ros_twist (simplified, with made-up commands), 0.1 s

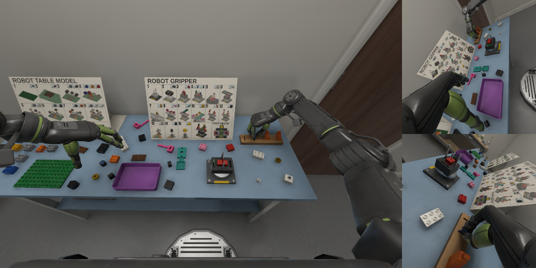R 562 -266 868, 0 0 -100, 1 100 0, 0, tips 15 38 124, 24 53 126, 6 53 124, -9 40 60, -21 39 54. L 337 304 1039, 0 0 -100, -63 77 0, 96, tips 15 12 123, 21 -106 124, 4 -106 125, -13 -107 122, -28 -104 102. Base. Head 0 49. Camera 100 1 1402, 66 0 -75, 0 -100 0

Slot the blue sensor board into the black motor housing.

right_twist: {linear: {x: -0.004, y: 0.008, z: 0.104}, angular: {x: 0.00, y: 0.00, z: 0.00}}
right_gripper: {position: 0.000}
right_thumb: {thumb_x: 0.000, thumb_y: 0.000, thumb_z: 0.000}
right_index: {index_x: 0.000, index_y: 0.000, index_z: 0.000}
right_middle: {middle_x: 0.000, middle_y: 0.000, middle_z: 0.000}
right_ring: {ring_x: 0.000, ring_y: 0.000, ring_z: 0.000}
right_little: {little_x: 0.000, little_y: 0.000, little_z: 0.000}
left_twist: {linear: {x: 0.003, y: 0.000, z: -0.001}, angular: {x: 0.00, y: 0.00, z: 0.00}}
left_gripper: {position: 0.096}
left_thumb: {thumb_x: 0.000, thumb_y: 0.000, thumb_z: 0.000}
left_index: {index_x: 0.000, index_y: 0.000, index_z: 0.000}
left_middle: {middle_x: 0.000, middle_y: 0.000, middle_z: 0.000}
left_ring: {ring_x: 0.000, ring_y: 0.000, ring_z: 0.000}
left_little: {little_x: 0.000, little_y: 0.000, little_z: 0.000}
cmd_vel: {linear: {x: 0.000, y: 0.000}, angular: {z: 0.00}}
head: {pan: 0.00, tilt: 0.00}
